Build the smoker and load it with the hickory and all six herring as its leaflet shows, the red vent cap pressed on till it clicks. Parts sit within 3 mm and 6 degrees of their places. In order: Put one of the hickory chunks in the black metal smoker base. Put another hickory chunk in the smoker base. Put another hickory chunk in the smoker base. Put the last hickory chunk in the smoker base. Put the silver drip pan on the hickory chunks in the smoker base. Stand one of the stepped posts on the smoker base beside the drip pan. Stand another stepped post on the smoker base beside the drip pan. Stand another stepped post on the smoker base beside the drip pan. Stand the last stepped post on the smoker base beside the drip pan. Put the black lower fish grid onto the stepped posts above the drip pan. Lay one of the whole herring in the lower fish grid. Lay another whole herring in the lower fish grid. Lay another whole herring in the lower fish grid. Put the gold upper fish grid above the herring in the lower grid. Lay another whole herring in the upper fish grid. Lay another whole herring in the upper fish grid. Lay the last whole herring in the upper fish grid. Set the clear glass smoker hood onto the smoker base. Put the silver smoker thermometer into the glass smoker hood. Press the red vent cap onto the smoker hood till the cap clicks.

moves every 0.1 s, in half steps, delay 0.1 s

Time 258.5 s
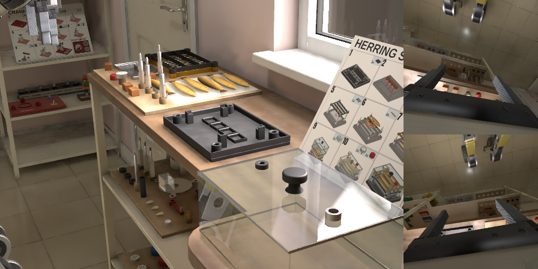C521 R403569585500600500451500587110e415527515 L388586661500600500451500587110e335546708

hold
B500500497
B500500487
B501500474
B501500462
L502500499 B501500451
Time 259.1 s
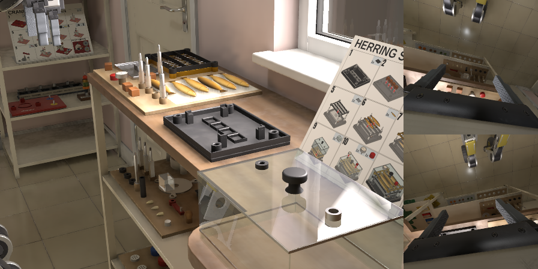C521 R403569581500600500456500590110e413527511 L391586657500600500456500590110e339546707

R499500498 L501500497 B502500441
B502500433
B502500428
B502500425
R499500498 L500500500 B502500423
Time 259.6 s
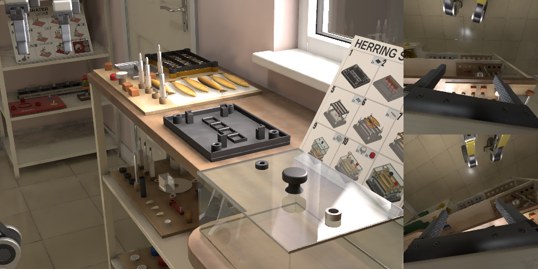C521 R400569561500600500478500598110e394527492 L407586638500600500478500598110e366546700

B502500423
B502500426
B502500432
B502499440
R501500502 B501499449
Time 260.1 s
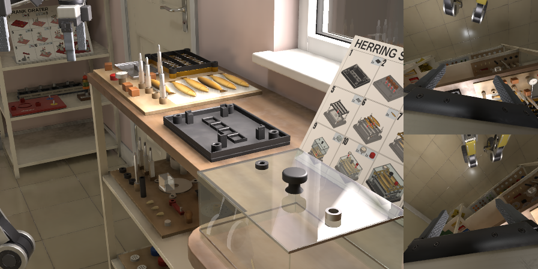C521 R391569540500600500506500600110e366528475 L418586613500600500505500600110e396546683

B501500459
B501500471
L500500504 B500500484
R501500502 B503500491
B513500483
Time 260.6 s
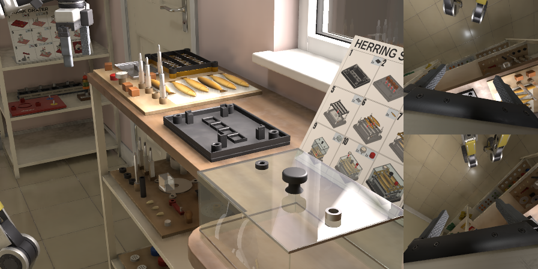C521 R385569532500600500517500599110e351528470 L421586601500600500517500599110e409546671

B527499466
L504502496 B539498450
B546498441
R501500497 L501500497 B546498441
B539498449
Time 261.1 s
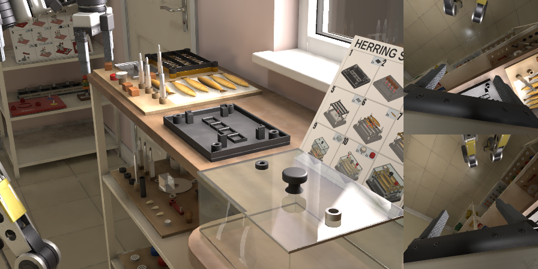C521 R393569519500600500532500595110e349527464 L439586581500600500532500595110e434546655

B527499464
B512500484
L496498506 B507500504
R498498505 B513500522
B525501537
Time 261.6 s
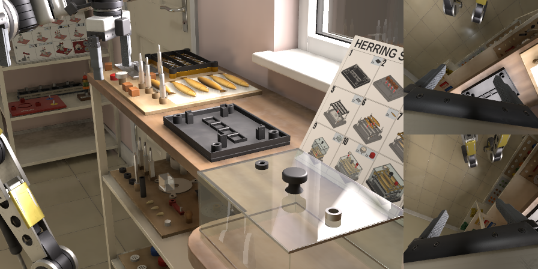C521 R397569511500600500539500592110e349528458 L448586570500600500539500592110e453546640

B537502550
L504502503 B545502561
R503500501 B551503568
B553503572
B553503571
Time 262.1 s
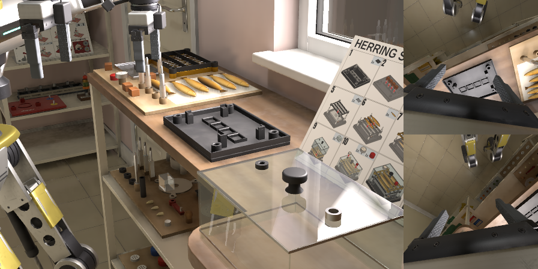C521 R432569516500600500519500598110e391527455 L469586585500600500519500598110e458546653

R501500502 B549503567
B543503559
B534502548
B524501534
R495500498 B513500519
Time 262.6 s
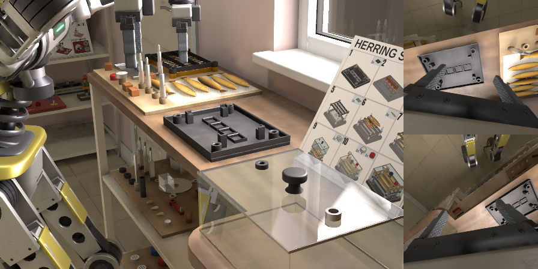C521 R467569530500600500497500600110e443527462 L487587605500600500497500600110e461546670

L498498496
R496498497
hold
hold
hold
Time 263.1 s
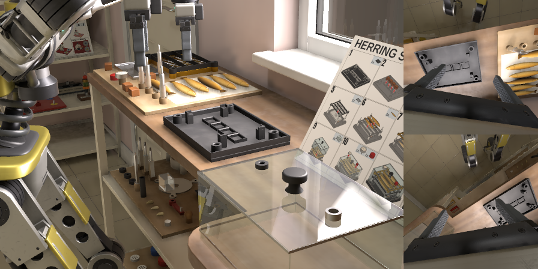C521 R469569531500600500495500600110e449527463 L488586607500600500495500600110e462546672

hold
hold
R512496483500502500460 L488496511500498500460
R525492465500508500460 L471494526501494502460
R537494445499526503460 L452502542498480505460
R544500433501542506478 L438514551498466510463
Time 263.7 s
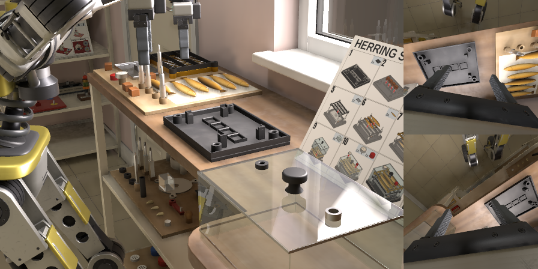C521 R472568528500600500498500600077e448529461 L486586609500600500493500600077e460546675

R546504432501554506500 L434522556497454513500
R544504435501560506500e479516481 L435522553496448515500
R543506438501562506500e481512485 L437524552495446516500
R544506440503562505500 L438526554492444515500
R544508440503562505500 L441526557491444513500
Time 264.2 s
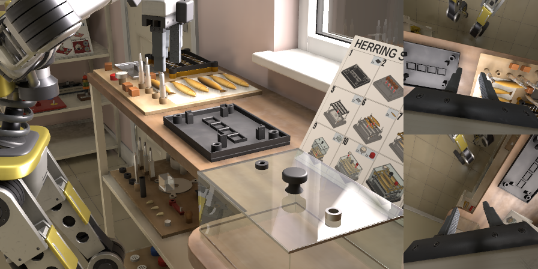C521 R484569511494600503545500590055e443535456 L468591623490599494453500588040e444550690

R542508441504562504500 L446524557491444513500
R542508441504562504500 L451524558488446513500
R544508440504562504500 L453526562488446511500
R544508440505562502500e493506495 L456526565487446509500
R545508442505562502500e493506495 L462526566487444509500
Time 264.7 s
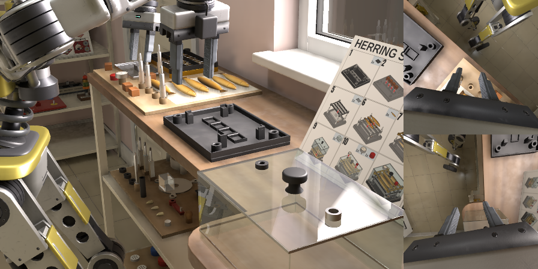C521 R496571495493599511586500550055e441539453 L454598638486596477416501554040e412558702

R545508439505562502500e496504497 L467524568488444506500
R546510441507562501500 L473524570487446505500e374518476
R546510441506562499500 L476526573486446503500e387520467
R546510441505562497500 L481526573485446501500
R547510438505562497500 L483528573486444498500
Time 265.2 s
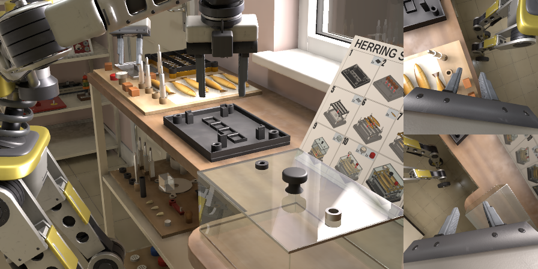C521 R508573479501598520600500494055e441540452 L445604656498591460400500505040e377563697

R547512438505562497500 L483530573486446498500
R547512438505562497500 L482538572487452497500e437512460
R547514438504560496500 L484544566490462498500e455514469
R547514438504560494500 L489544548495476498500e475508481
R549518437504560494500 L494538528499488498500e488508490
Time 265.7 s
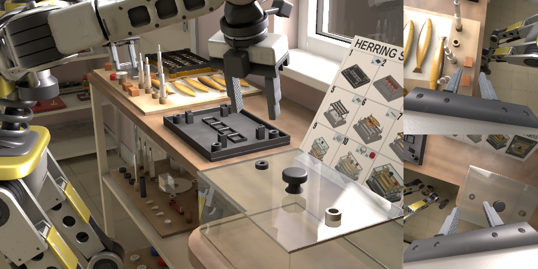C521 R521576463515597521581501441055e443541453 L440614675521585452408500460040e358566686

R551524432504556494500 L496524511e496506496
R549528433502548495500 L499508503
R538532447501532497500
R526532467501514497500
R512520485499504498500
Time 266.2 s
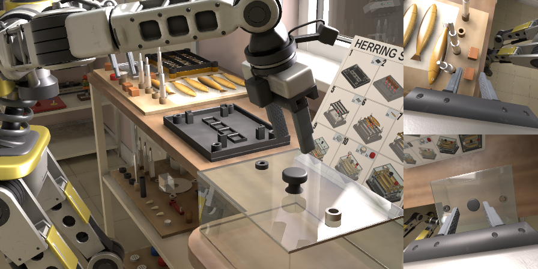C521 R534583446527595514546501411055e450543457 L439619679524585453411500455040e356567685

hold
hold
hold
L503514496498506501500
L504526496498512501500
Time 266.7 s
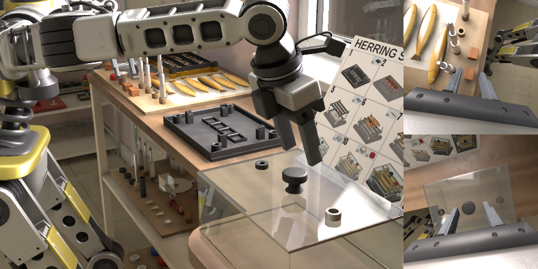C521 R535585445527595513544500410055e452544458 L439619679524585453410500455040e356567685

L504528498
L502524499
L500520500
L501514502
L500508500
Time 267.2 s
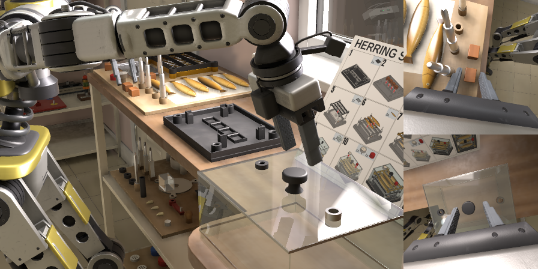C521 R535585445528595513544500410055e452544458 L439626678521585451408500460040e359567687

L500504500
hold
hold
L500500500500500500460
hold
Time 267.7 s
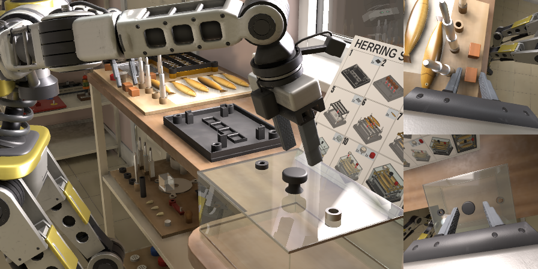C521 R535585445528595513544500410055e452544458 L439627678521585451408500460040e359567687

hold
hold
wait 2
L500478500
L502454499
L502430495e494496496
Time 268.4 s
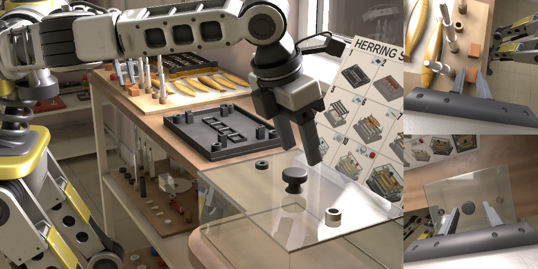C521 R535585445528595513544500410055e452544458 L440625678521585451408500460025e359566687

L506412490e500502500
L512402480
L522400469
L536412451500500500500
L545426435
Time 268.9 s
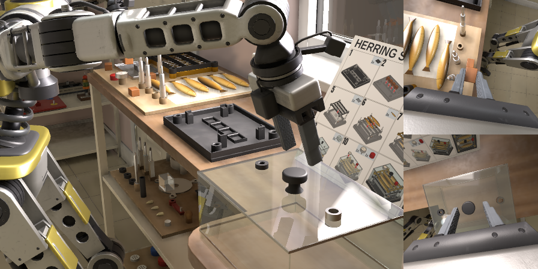C521 R535585445528595513544500410055e452544458 L442602674521585452408500460025e360565688

L554450421
L561472413497498499500e576492536
L564492409e586492533
L564506409e593488529
L564518409
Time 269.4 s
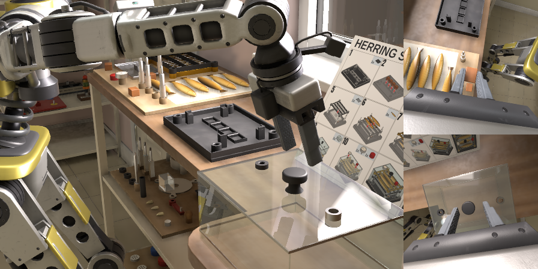C521 R535585445528595513544500410055e452544458 L457590654521585452409500459025e378562698

L563526412
L563530412500498500500
L563534412
L563534412499498498500
L561534413
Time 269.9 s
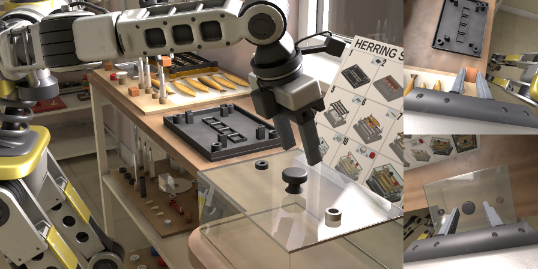C521 R535585445528595513544500410055e452544458 L475597631521585452409499459025e407559702

L561534413e617504470
L563534412e615502458
L564534414501498497500
L561536413
L561538413500498500500
